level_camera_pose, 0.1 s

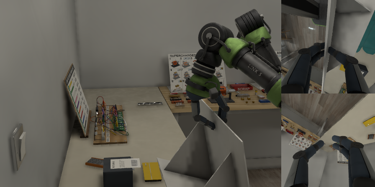R 380 266 1341, -13 83 54, -69 31 -65, 21, tips 0 -20 146, 12 18 146, -12 19 147. L 199 349 895, 32 95 4, -94 33 -11, 0, tips 0 6 143, 12 -8 146, -12 -8 146. Base. Camera 709, 0 28 96, 100 1 0
R595566585487583554431531435021t500500500i500500500m500500500 L550587474532595504406533489000t500500500i500500500m500500500 B500500500

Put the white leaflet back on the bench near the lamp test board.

Rm500501500 L550587474532595503406533489000t500486493i500514493m500514493 B500471500
